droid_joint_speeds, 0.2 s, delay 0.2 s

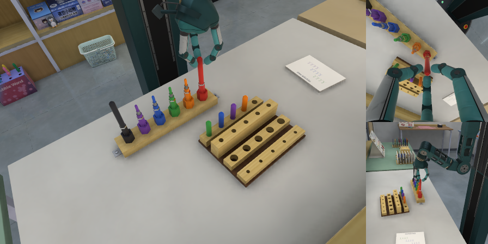R joints 7 -5 128 -41 -107 -122, 328 -101 171, -1 0 -100, -12 99 0, 21, tips 0 -19 152, 16 9 152, -16 9 153. Torso joints 817. Camera 746 -411 546, -56 31 -77, 59 80 -11

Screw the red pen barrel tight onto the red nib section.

[0.46, -0.23, 0.19, 1.21, 0.74, -1.69, 0.86, 0.000, 0.000, 0.000, 0.000, 0.000, 0.000, 0.005, -0.003, 0.000, 0.000]
